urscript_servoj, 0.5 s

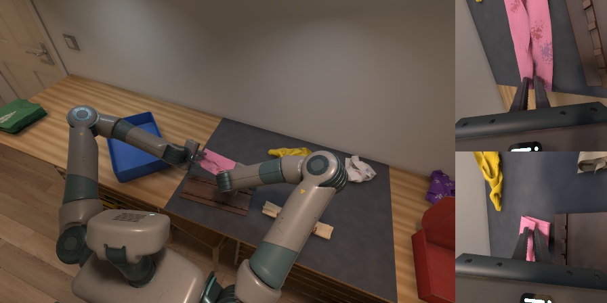R joints 125 19 -126 130 -120 75 37, 609 -110 930, 70 -13 -71, -69 13 -71, 14. L joints 113 38 -114 128 51 -67 3, 648 127 929, 70 -13 -71, -70 12 -71, 14. Torso joints 571. Base. Camera -45 -238 1820, 64 22 -74, 36 -93 3
servoj([2.1826, 0.3321, -2.1909, 2.2701, -2.0983, 1.3037, 0.6461]) # right
rq_move(228) # right
servoj([1.9729, 0.6558, -1.9860, 2.2332, 0.8881, -1.1627, 0.0514]) # left
rq_move(228) # left
set_torso([0.571])
set_base([0.000, 0.000, 0.0000])

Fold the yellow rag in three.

servoj([2.2307, 0.3452, -2.1512, 2.2892, -1.9930, 1.2889, 0.6065]) # right
rq_move(220) # right
servoj([2.0257, 0.6686, -1.9679, 2.2660, 0.9891, -1.1811, 0.0245]) # left
rq_move(222) # left
set_base([0.000, 0.000, 0.0001])
